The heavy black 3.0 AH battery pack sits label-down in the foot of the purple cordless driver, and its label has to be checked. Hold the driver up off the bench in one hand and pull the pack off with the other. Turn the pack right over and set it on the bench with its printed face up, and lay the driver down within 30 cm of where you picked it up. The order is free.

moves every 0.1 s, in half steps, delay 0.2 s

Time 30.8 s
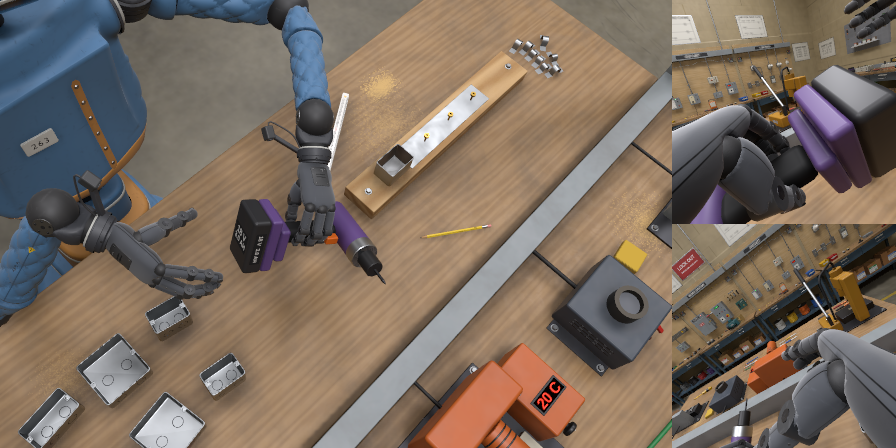C564 R473734345585536538540503408096t517487622i529606623m506607625r482607621e376778333 L511777372471578445459541581033t517482624i525433625m506432625r486433621e500757494

R537502517488484514500e519454489 L507492504493496533500
R538502518488484514500e520448491 L505490503491494535500
R538502518488484514500e524448496 L506490502491494535500
R537502517487484516500e529458507 L508490503493496533500
R538504518487486516500e535460516 L507492504493496533500
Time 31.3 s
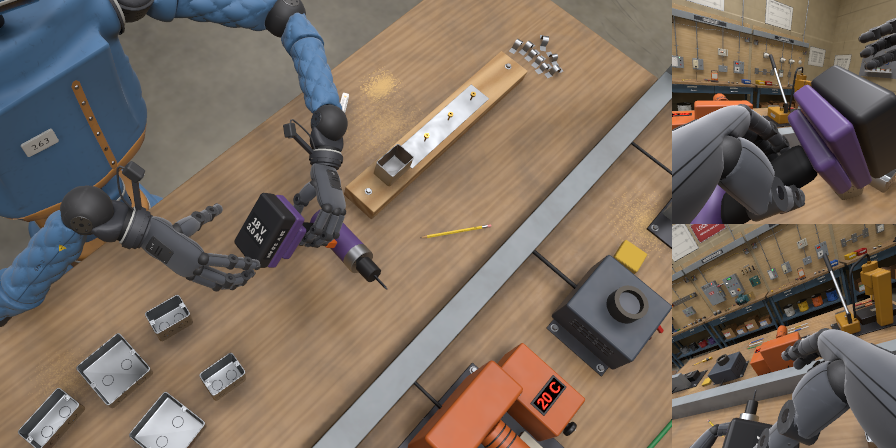C564 R485736350572553545553500415096t517487622i529606623m506607625r482607621e382764329 L513777372450560438442530576033t517482624i525433625m506432625r486432621e499762494

R540502519488486514500 L505492503491494532500t506456484i498522492
R537502517488486514500 L505492503492494531500
R532502516490486512500 L503492502492496531500
R527502513491488511500 L503490502494496527500
R523502513492490509500 L501492503495498523500
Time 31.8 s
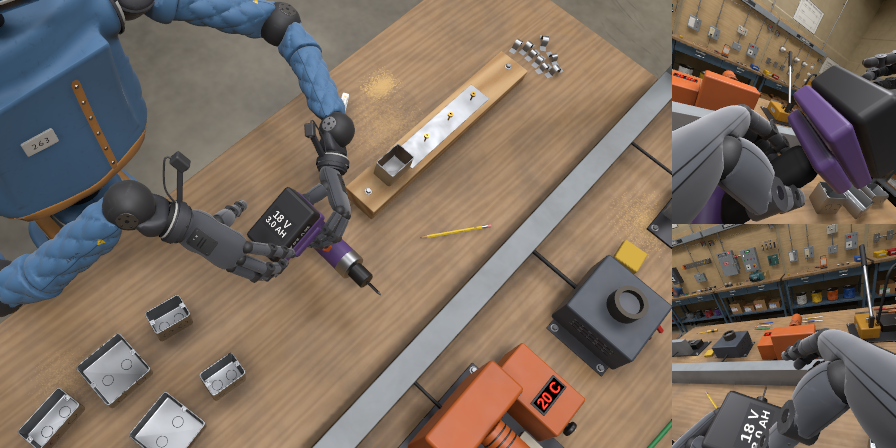C564 R497738355557567547565499424096t517487622i529606623m506607625r482607621e391752333 L515778373436537432432514572033t516482624i525432625m506432625r486432621e496769493

R517500511494492506500 L501490503495498518500
R512498508495494504500 L499492502496498514500
R505496503496498502500 L497490501497498508500t507456483m500513495
R499496502
R494498501500500500500
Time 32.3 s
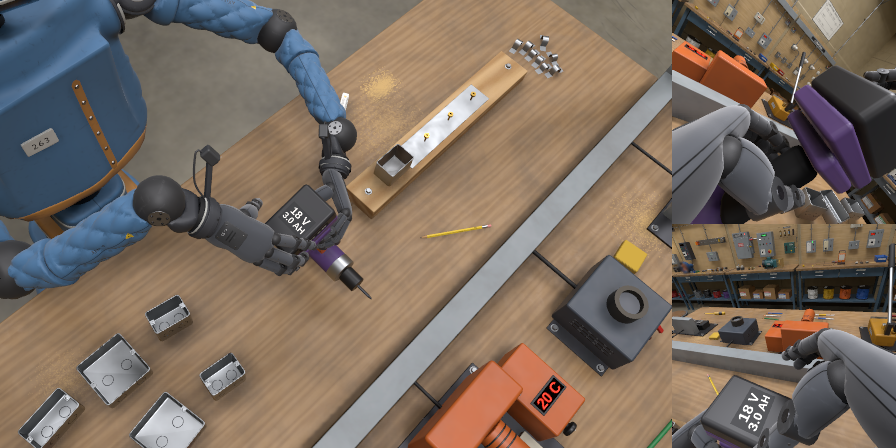C564 R504740358546575547572500430096t517487622i529606623m506607625r482607621e397746338 L516778373432519429428501570033t517482624i525432625m506432625r486432621e495773492

hold
R494496501
hold
hold
R492494502 L494488501
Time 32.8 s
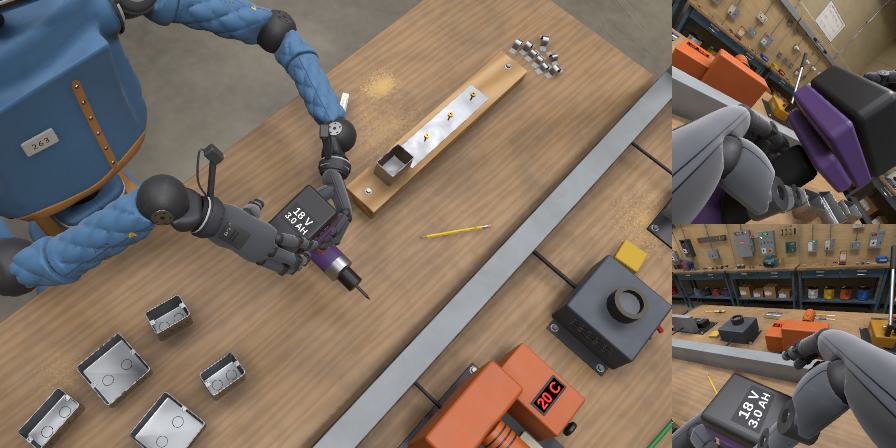C564 R504740358546576547572500430096t517487622i529606623m506607625r482607621e397745339 L516777373432518429428500569033t517482624i525432625m506432625r486432621e494773492

R489492502 L494488501500500500500t507457484
L494488501
hold
Lt507456483
hold
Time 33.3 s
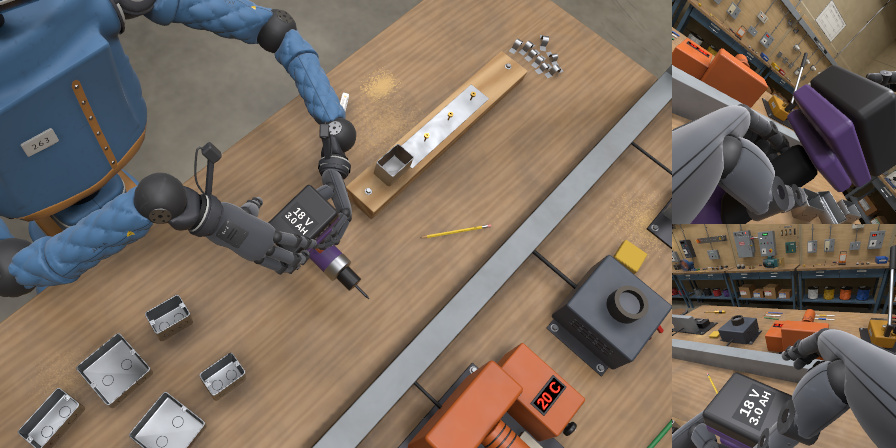C564 R503740358546575547572500430096t517487622i529606623m506607625r482607621e397745338 L516777373432518429428500569033t518482624i525432625m506432625r486433621e495773492

R499502504
R508516513503500502500
R520532520505502503500t500504501i500496501m500496500r500496500e513494513
R527544527503502502500m500495500r500495500e511484509
R525544528503502502500i500496501m500495500r500495500e511486512
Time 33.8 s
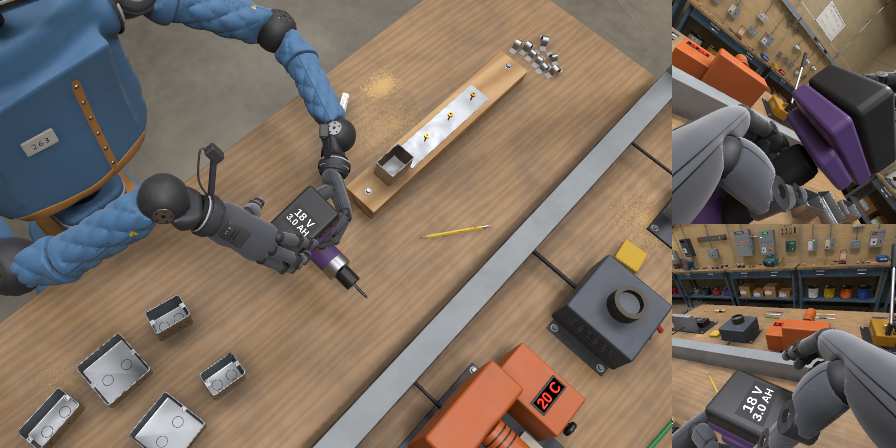C564 R505742359545575548572501430096t517487622i529606623m506607625r482607621e398746340 L516777373432518429428500569033t519482624i525431625m506432625r486433621e495773493

R519538526t500506501i499494500m500495500r500495500e510492514
R512530522500500500500t500508501m500495500r500495500e511492512
R508520517i500495500m500495500r500495500e508492510
R503510509t500504500i500495500m500495500r500495500e506496509
R498502503t500503500i499495500m500495500r500495500e506498506
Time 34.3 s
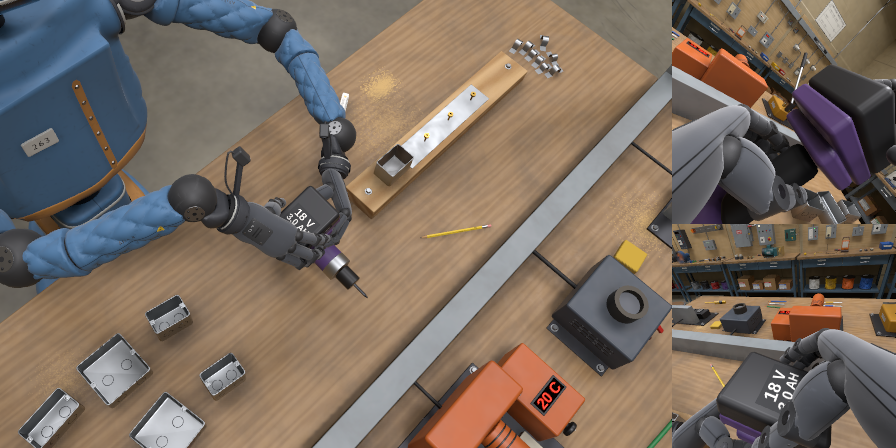C564 R512753366544575549571504430086t517496624i528597625m506599625r483599621e400743342 L516777373432518429428500569033t519482624i525431625m506432625r486433621e495773493

Rt500499500i500495500m500495500r500495500
Ri500501500m500495500r500495500
Rm500495500r500495500
Rt500504500i500497500m500499500r500499500
Rt500523501i499486501m500495500r500498500 Lt505457484
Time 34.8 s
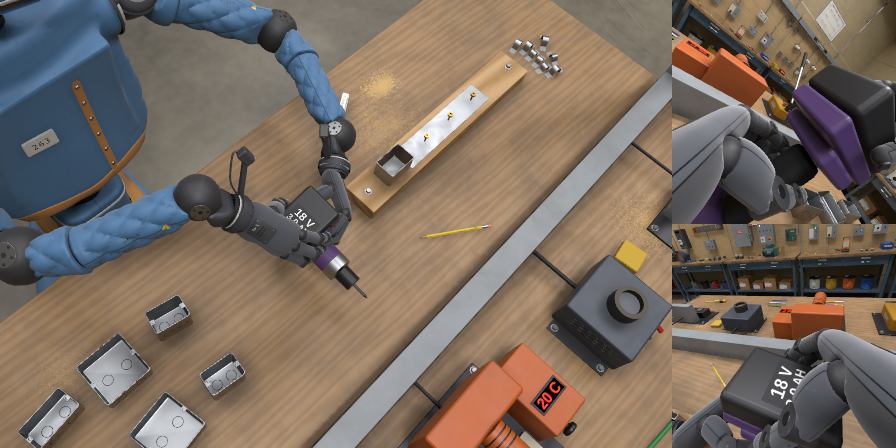C564 R513755367544575549571504430079t517497624i528593625m506592625r483591621e400742342 L516777373432518429428500569033t519482624i525431625m506432625r486433621e495773493

Rt501539498i498478500m500491499r500496500
Rt502543495i498475499m500487499r500493500
hold
Rt503542494i498473498m500485498
R494494501
R494486498
R492478497e500480500
